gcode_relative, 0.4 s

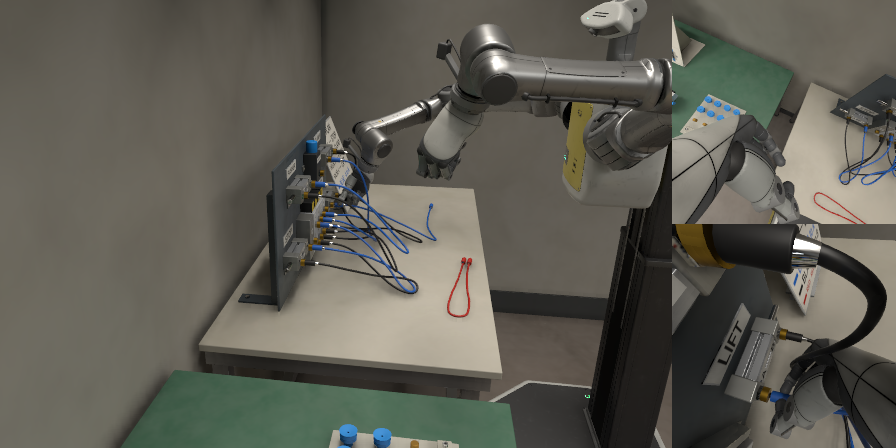R 764 -189 113, 49 50 -71, 0 -82 -57, 0, tips 18 39 122, 19 61 123, 7 49 67, -11 46 60. L 457 503 464, -12 -74 -66, -60 -48 64, 12, tips 16 -31 122, 18 -71 124, 7 -47 80, -11 -43 71. Base. Camera 471 1555 759, 16 -91 -37, -99 -17 0

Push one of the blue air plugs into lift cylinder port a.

T1 G91 G1 X2.6 Y0.6 Z0.0 A0.0 B0.0 C0.0 S0.0
T2 G91 G1 X0.4 Y-0.1 Z-0.2 A0.0 B0.0 C0.0 S11.8
